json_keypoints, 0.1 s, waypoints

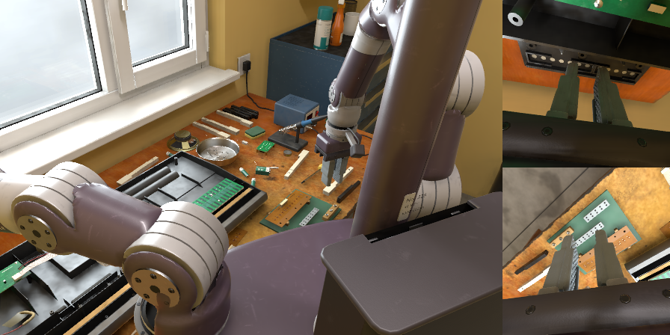R 359 -265 970, -1 0 -100, -1 100 0, 23. L 504 643 828, 34 20 -92, -51 86 0, 20. Base. Camera -290 260 1553, 74 -35 -57, -40 -91 4
{"right": {"points": [360.1, -264.8, 1089.7, 359.5, -286.0, 969.7, 359.0, -243.5, 969.7]}, "left": {"points": [463.3, 619.6, 938.1, 493.5, 660.9, 827.7, 514.2, 626.1, 827.7]}, "base": [0.0, 0.0, 0.000]}

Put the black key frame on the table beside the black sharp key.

{"right": {"points": [360.1, -265.6, 1089.5, 359.5, -286.8, 969.5, 359.0, -244.2, 969.5]}, "left": {"points": [478.6, 622.3, 906.7, 512.5, 665.4, 798.1, 533.0, 630.5, 798.2]}, "base": [0.2, 0.8, -0.002]}
